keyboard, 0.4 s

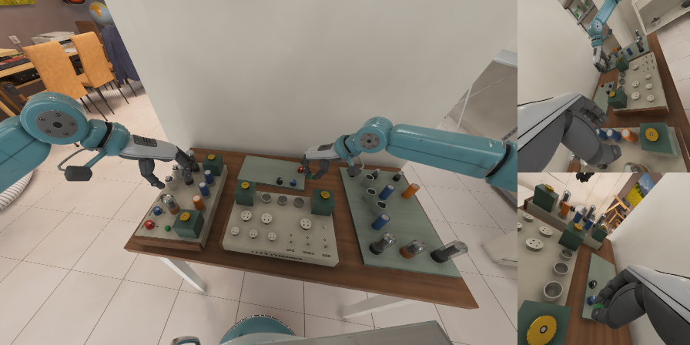R 175 432 397, 0 100 0, -80 0 61, 7, tips 15 33 124, 21 55 126, 4 56 125. L -216 335 293, 0 100 0, -85 0 -53, 45, tips 15 -17 124, 21 -77 125, 4 -77 125. Base. Head -6 47. Camera 550, 0 73 69, 100 0 0

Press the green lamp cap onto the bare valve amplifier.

R> d12 r34 s75 q7 x7
